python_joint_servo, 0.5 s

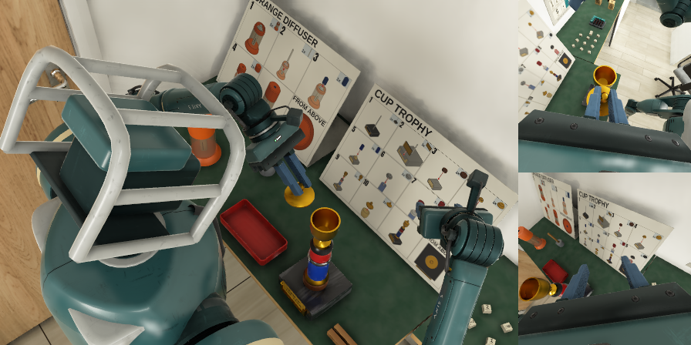R joints 47 26 -25 100 -117 84 -14, 559 -107 1115, 42 60 -68, 82 -58 0, 59. L joints 39 44 -30 131 -99 80 -10, 378 78 1108, 20 -69 -69, -96 -27 0, 14. Torso joints 480. Base. Camera -41 -436 2021, 32 51 -80, 84 -54 0
right.servo_j([0.818, 0.461, -0.434, 1.754, -2.042, 1.470, -0.251])
right.gripper.move(0.059)
left.servo_j([0.677, 0.763, -0.532, 2.293, -1.735, 1.388, -0.167])
left.gripper.move(0.014)
torso.move(0.480)
base.move(0.000, 0.000, 0.000)

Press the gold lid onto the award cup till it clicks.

left.servo_j([0.742, 0.658, -0.621, 2.250, -1.821, 1.402, -0.111])
left.gripper.move(0.000)
